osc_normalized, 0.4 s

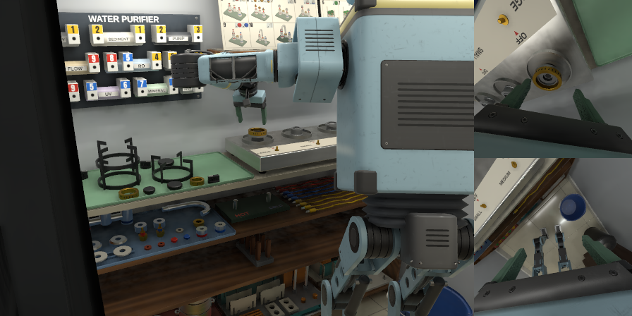R 310 -98 1053, 0 0 -100, 0 -100 0, 110. L 448 394 938, 38 -13 -91, 31 95 -1, 83. Base. Camera -1009 421 1287, 95 2 -33, 2 -100 1

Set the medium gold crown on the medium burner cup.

[0.000, 0.000, 0.000, 0.000, 0.000, 0.000, -1.00, -0.433, 0.425, 0.044, 0.110, 0.220, -0.270, -0.51, 0.000, 0.000, 0.000]
